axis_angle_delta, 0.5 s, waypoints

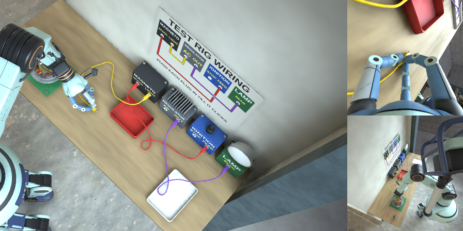R 302 297 16, 54 -46 -71, -31 -89 34, 5, tips 0 -13 143, 6 3 139, -9 8 142. Base. Camera 361 -276 1476, 16 34 -92, 99 -4 16

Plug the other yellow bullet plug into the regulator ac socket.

position: 0.1 -0.2 2.3; rotation: 0.06 -0.14 0.99 3.6; gripper: 1.4; thumb: 0.0 2.1 -1.4; index: -1.9 -1.1 -1.4; middle: 2.5 -2.0 -2.3
base: 0.0 0.0 0.0
